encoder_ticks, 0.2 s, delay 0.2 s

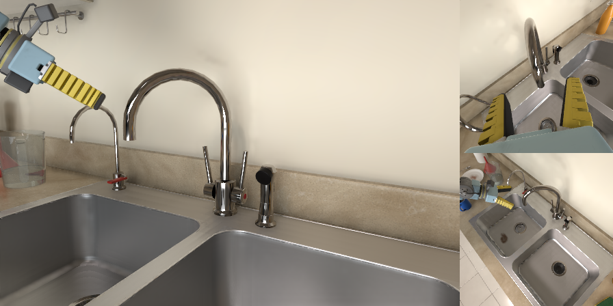R joints -19 1 -14 34 -59 -26 19, 636 -15 442, 72 -43 -55, -52 -85 -1, 92. Torso joints 580. Camera 218 -515 475, 86 46 -20, 48 -88 2
1828,2058,1893,2432,1380,1752,2266,92,580

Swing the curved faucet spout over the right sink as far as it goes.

1910,2077,1891,2422,1437,1744,2229,92,580
